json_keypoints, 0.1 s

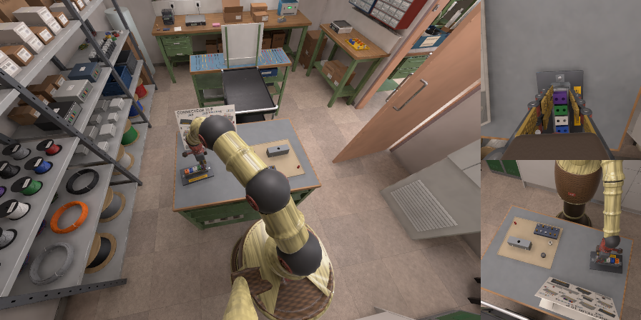R 642 303 79, -1 -1 -100, -99 -13 1, 37. Base. Camera 48 181 1028, 52 -12 -85, -22 -98 0
{"arm": {"points": [643.4, 303.8, 198.8, 670.8, 306.7, 78.5, 614.0, 299.0, 79.1]}, "base": [0.0, 0.0, 0.000]}

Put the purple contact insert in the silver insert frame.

{"arm": {"points": [643.7, 303.4, 204.4, 671.3, 306.3, 84.1, 613.9, 298.5, 84.7]}, "base": [0.2, 0.0, 0.000]}
